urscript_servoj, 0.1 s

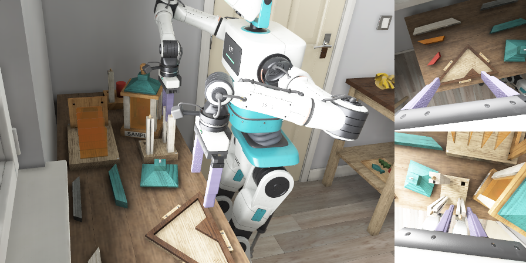R joints 107 21 -107 114 -79 74 83, 357 -44 146, 0 0 -100, 11 -99 0, 40. L joints 48 98 -36 108 98 -97 15, 345 499 235, 6 0 -100, 2 -100 0, 128. Torso joints 380. Base. Camera 553 1229 816, -21 -84 -49, -98 20 8
servoj([1.8713, 0.3579, -1.8744, 1.9930, -1.3844, 1.2840, 1.4526]) # right
rq_move(176) # right
servoj([0.8366, 1.7075, -0.6225, 1.8881, 1.7138, -1.6910, 0.2618]) # left
rq_move(0) # left
set_torso([0.380])
set_base([0.000, 0.000, 0.0000])

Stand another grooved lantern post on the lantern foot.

servoj([1.8723, 0.3591, -1.8736, 1.9946, -1.3847, 1.2838, 1.4532]) # right
rq_move(255) # right
set_base([0.000, 0.000, 0.0003])
